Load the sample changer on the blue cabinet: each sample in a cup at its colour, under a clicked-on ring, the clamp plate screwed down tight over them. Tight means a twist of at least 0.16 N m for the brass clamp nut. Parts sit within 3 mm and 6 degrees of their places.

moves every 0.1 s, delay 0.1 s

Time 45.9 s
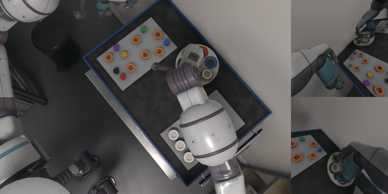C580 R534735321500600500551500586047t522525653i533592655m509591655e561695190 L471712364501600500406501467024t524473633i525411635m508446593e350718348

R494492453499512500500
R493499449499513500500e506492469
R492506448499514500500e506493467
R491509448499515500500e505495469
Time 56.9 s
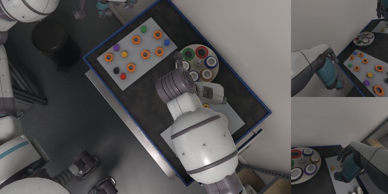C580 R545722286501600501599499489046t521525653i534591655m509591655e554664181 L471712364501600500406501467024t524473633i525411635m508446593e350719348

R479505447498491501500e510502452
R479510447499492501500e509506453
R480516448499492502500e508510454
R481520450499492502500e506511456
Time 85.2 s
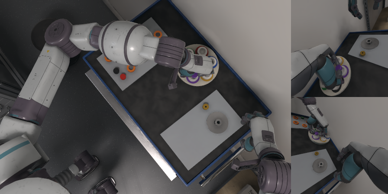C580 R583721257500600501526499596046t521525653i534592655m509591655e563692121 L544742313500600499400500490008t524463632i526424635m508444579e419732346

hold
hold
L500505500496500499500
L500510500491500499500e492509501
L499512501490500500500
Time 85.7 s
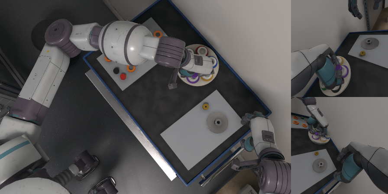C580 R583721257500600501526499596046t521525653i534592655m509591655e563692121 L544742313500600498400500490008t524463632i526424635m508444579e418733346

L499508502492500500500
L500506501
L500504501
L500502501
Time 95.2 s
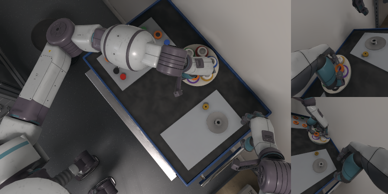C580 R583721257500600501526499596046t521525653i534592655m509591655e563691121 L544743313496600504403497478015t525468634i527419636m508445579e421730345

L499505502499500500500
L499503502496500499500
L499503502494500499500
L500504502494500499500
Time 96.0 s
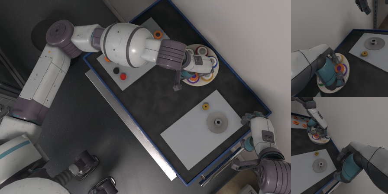C580 R583721257500600501526499596046t521525653i534592655m509591655e563691121 L544746314497600495403496478015t525467634i527419636m508445579e419734346

hold
L500505500
L500510500
L500513500
L501514500
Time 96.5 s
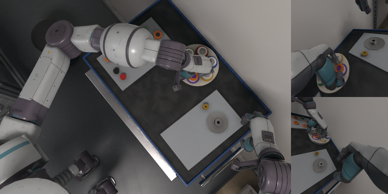C580 R583721257500600501526499596046t521525653i534592655m509591655e563691121 L544746313498600495402496478015t525467633i527418635m508445579e419734346

L501510500
L501505500e499498501
L501500500
L501495500
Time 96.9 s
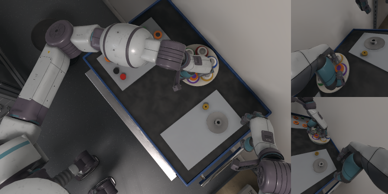C580 R583721257500600501526499596046t521525653i534592655m509591655e563692121 L543747314497600495403496478015t525467633i527418635m508445579e419734346

L501494500
hold
hold
hold
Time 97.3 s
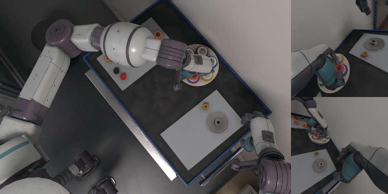C580 R583721257500600501526499596046t521525653i534592655m509591655e563692121 L544745314497600495403496478015t525467634i527419636m508445579e419733346

hold
L500502500t501490496i501511496
L500504500t500499500i500501500
L500504500500499500500t500501500i500499500
L501502500500498500500
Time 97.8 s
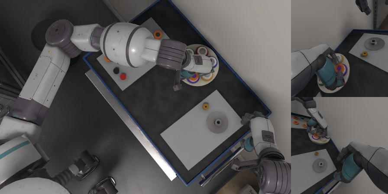C580 R583721257500600501526499596046t521525653i534592655m509591655e563692121 L544746314497600495402496478015t525467634i527419636m508445579e419733346

L501501500500498500500t500502500i500499500
L500500500t500502500i500499500
L500498500t500506501i499495499m500500501
L500496500t500507500i499492499m500501507
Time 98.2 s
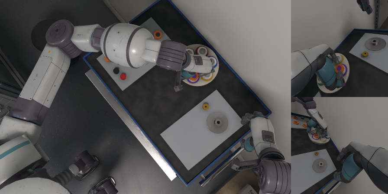C580 R583721257500600501526499596046t521525653i534592655m509591655e563692121 L544746313497600494403496476018t524469634i527417636m508445579e419733346

L500492500t500504499i499494499m500500507
L498487500t500500499i499498500m500500507
L492480501m500500507
L482477502m500501506
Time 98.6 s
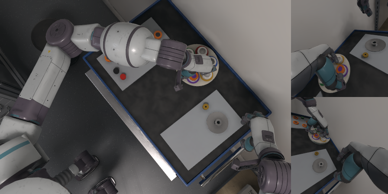C580 R583721257500600501526499596046t521525653i534592655m509591655e563692121 L544743314497600495403496476027t524475633i526410635m508445586e420732346

L467482504m500500505
L453491505501500499500e458496511
L445500506e446500512
L443504506501501500500
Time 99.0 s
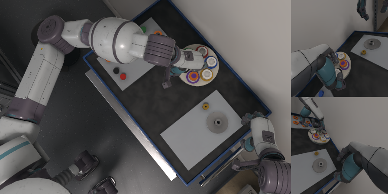C580 R583721257500600501526499596046t521525653i534592655m509591655e563692120 L531736315498600495403497476025t524474633i525410635m508446592e410729349

L443509506
L444510506500501500500
L444512506500500500500
L444512506501500500500
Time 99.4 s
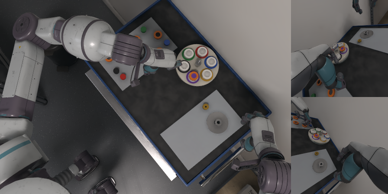C580 R583721257500600501526499596046t521525653i534592655m509591655e563692120 L508739317499600497403499477025t524474633i525410635m508445593e386731352

L444513505e433495494
L444514505e430491490
L447514506500501500500
L451514505
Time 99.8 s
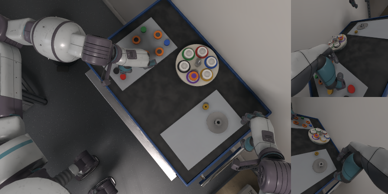C580 R583721257500600501526499596046t521525653i534592655m509591655e563692120 L485744319500600499403500477025t524474633i525410635m508445593e358729349

L460514504500500501500
L469514503500500501500
L481512502
L491510501500500500500
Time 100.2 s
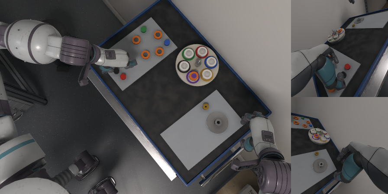C580 R583721257500600501526499596046t521525653i534592655m509591655e563692120 L469749321500600500403500477025t524474633i525411635m508445593e335725342

L497507501
L499505501
hold
hold
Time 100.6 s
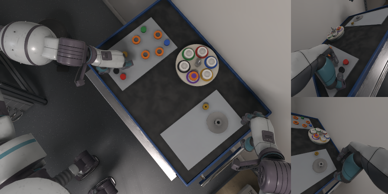C580 R583721257500600501526499596046t521525653i534592655m509591655e563692120 L465752321500600500403500477025t524474633i525411635m508445593e330724340

hold
L500504500t500496500i500503500
L500508500t500498500
L500511500t500493498i501507498m500500497
L500510500t500499500i500501500m500501500
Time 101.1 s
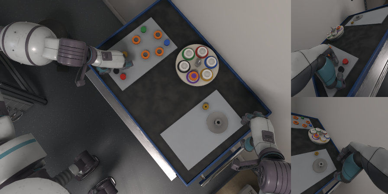C580 R583721257500600501526499596046t521525653i534592655m509591655e563691121 L465754321500600500403500478023t524472633i525412635m508445593e330724340

L500509499t500498499i500503499m500500499
L500506500t500494499i501507498m500500497
Lt500501501i500499501m500500501
hold
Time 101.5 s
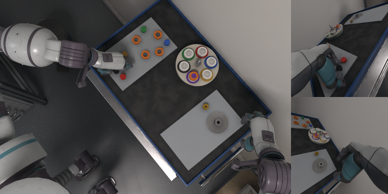C580 R583721257500600501526499596046t521525653i534592655m509591655e563691121 L465758321500600500403500478015t524468632i526418634m508446591e329724340

Lm500500503
hold
Lt500498500i500502500
Lt500494500i501506500
Lt500491500i501509500
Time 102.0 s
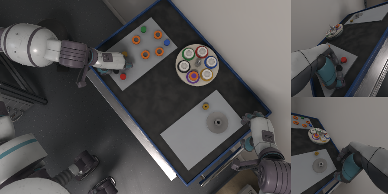C580 R583721257500600501526499596046t521525653i534592655m509591655e563691121 L465758321500600500403500478019t524469634i525415635m508446593e329724340

Lt500490500i501510500
Lt500492500i501505500
Lt500502498i500502498
Lt501497496i502508495m500500497
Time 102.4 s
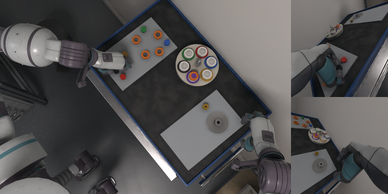C580 R583721257500600501526499596046t521525653i534592655m509591655e563691121 L465758321500600500403500478008t524462635i526422637m509446593e329724340

Lt501491494i502513493m500501496
Lt501488494i502512494
Lt501486494i502514494m500500496
L500498499t502486495m500500496
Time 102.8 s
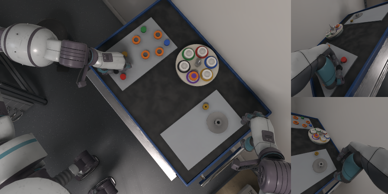C580 R583721257500600501526499596046t521525653i534592655m509591655e563691121 L465758321500600500403500478008t524463632i527424634m509446590e329724340

L500493499m500500496
L502487500m500500496
L509478501500498500500
L518473501500496501500m500500496
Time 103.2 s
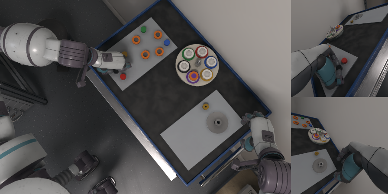C580 R583721257500600501526499596046t521525653i534592655m509591655e563691121 L465755321500600500403500477007t524463632i526424635m509446584e330724340

L534474501500492501500e554509520
L548480501500490501500m500499497
L556486501500488500500
L558491501501487500500
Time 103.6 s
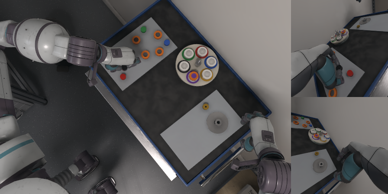C580 R583721257500600501526499596046t521525653i534592655m509591655e563691121 L475746322500600499405500470007t524463633i526424635m509446581e349728347

L557494502501486500500m500499499
L557495501501486500500e572502505
L558497501501486500500e569499501
L558497501502487500500e565498498
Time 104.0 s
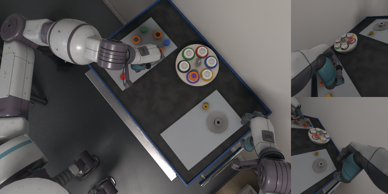C580 R583721257500600501526499596046t521525653i534592655m509591655e563691121 L501742323499600499413499451008t524463633i526424635m509444579e380731352

L556498501502488499500
L551499502501489499500
L543500502501492499500
L534501501501494499500
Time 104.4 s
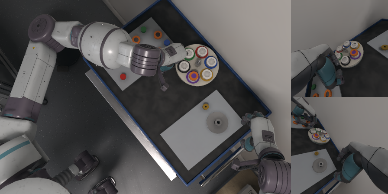C580 R583721257500600501526499596046t521525653i534592655m509591655e563691121 L524741323499600499423499436008t524463633i526424635m509444579e406731349

L522504501
L513505501
L505504501
L502503500
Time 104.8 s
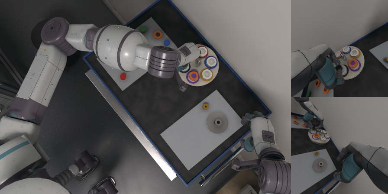C580 R583721257500600501526499596046t521525653i534592655m509591655e563691121 L534742324499600499426499432008t524463633i526424635m509444579e416731347

L500502500
L500502500
hold
L500501500500499500500
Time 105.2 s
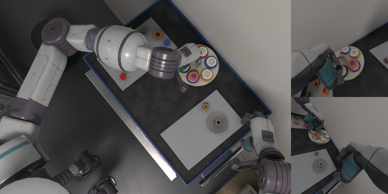C580 R583721257500600501526499596046t521525653i534592655m509591655e563691121 L535743324500600500426500432008t524463633i526424635m509444579e416731347

hold
hold
L500502501497500498500
L499504501495500496500e487506503
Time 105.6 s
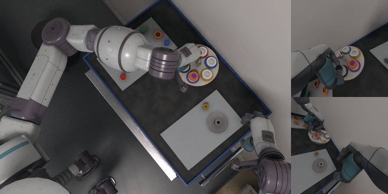C580 R583721257500600501526499596046t521525653i534592655m509591655e563691121 L535743324500600500427500432008t524463633i526424635m509444579e416732347

L498507502494500495500
L499506502495500496500
L500506501
L500505500
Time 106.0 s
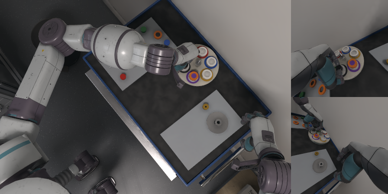C580 R583721257500600501526499596046t521525653i534592655m509591655e563691121 L534745324506600493427499432008t524463633i526424635m509444579e412734348

hold
L499501501
L499500501502500502500
L499500501505500504500
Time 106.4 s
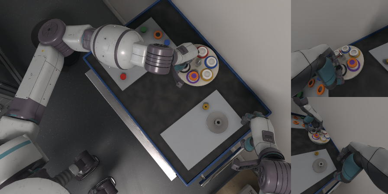C580 R583721257500600501526499596046t521525653i534592655m509591655e563691120 L535747324506599492427499432008t524463633i526424635m509444579e411735348

L501500499507500506500
L502501498508500507500
L502501498505500505500
hold
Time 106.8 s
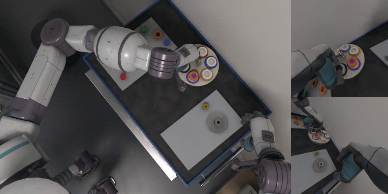C580 R583721257500600501526499596046t521525653i534592655m509591655e563691121 L534747325499600500427499432008t524463633i526424635m509444579e415733347

hold
hold
hold
hold
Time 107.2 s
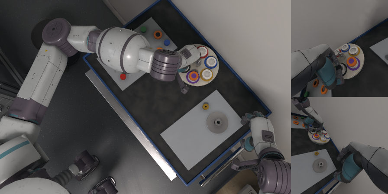C580 R583721257500600501526499596046t521525653i534592655m509591655e563691121 L534747325497600502427499432008t524463633i526424635m509444579e416732347

L500501500
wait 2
L500501500500501501500t501493498i501508497
L500501500500502501500t500501500i500501500
L500501500500502500500i500499500
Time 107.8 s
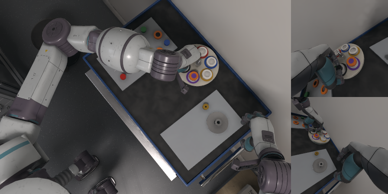C580 R583721257500600501526499596046t521525653i534592655m509591655e563691121 L534747324496600502426499432009t524463633i526424635m509444579e416732347

L500500500
L500499500t500501499i500499500
L500497500i500499500
L500493500t500506501i499495500m500500501
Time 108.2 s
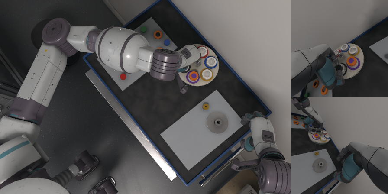C580 R583721257500600501526499596046t521525653i534592655m509591655e563691121 L534747325497600502425499433011t524465633i526422635m509444579e416732347

L497490500t500508501i499490500m500501506
L487491502t500510501i498488500m500502509
L475494504t500506500m500502509e477496507
L462498506t500502500m500500507e464498509
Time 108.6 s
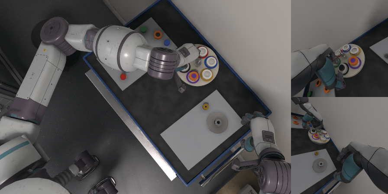C580 R583721257500600501526499596046t521525653i534592655m509591655e563691121 L532744325497600502425499433023t524473633i525413635m509446584e415731347

L453500507m500499505e453501510
L448501508499501500500t500499500e448502508
L446502508499501500500e444502506
L446503508499501500500m500500501e440500504
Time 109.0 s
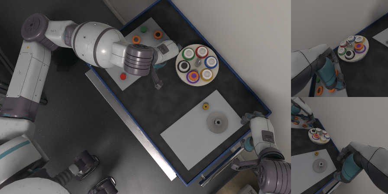C580 R583721257500600501526499596046t521525653i534592655m509591655e563692121 L512743328498600502425500434027t524475633i525409635m509445592e397731351

L446504508e439499501
L446505509499500500500e436497498
L446504509499500499500
L445505508
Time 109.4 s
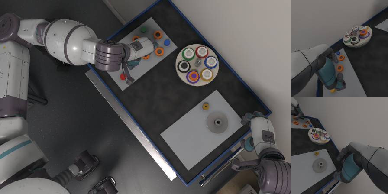C580 R583721257500600501526499596046t521525653i534592655m509591655e563691120 L489745331499600502424500434027t524475633i525409635m509446593e372730351

L446505508498501500500
L450507508
L454507507
L462508506
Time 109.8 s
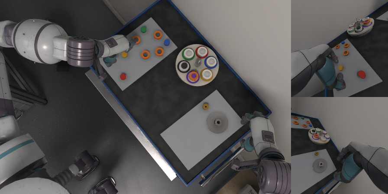C580 R583721257500600501526499596046t521525653i534592655m509591655e563692120 L468748334500600501424500435027t524475633i525409635m509446593e344726346

L471509504
L483509503
L491507502
L497505501
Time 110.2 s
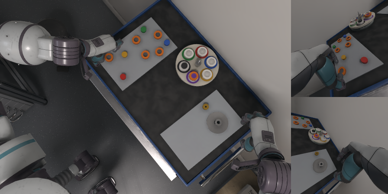C580 R583721257500600501526499596046t521525653i534592655m509591655e563692120 L457751335500600500424500435027t524475633i525409635m509446593e327721339

L499504501500500500500
hold
hold
hold
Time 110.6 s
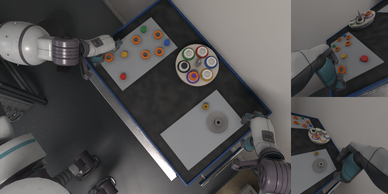C580 R583721257500600501526499596046t521525653i534592655m509591655e563692121 L457752336500600500424500435027t524475633i525409635m509446593e325721338

L501504500
L501509500
L501512500500500499500
L500512500
L499509501
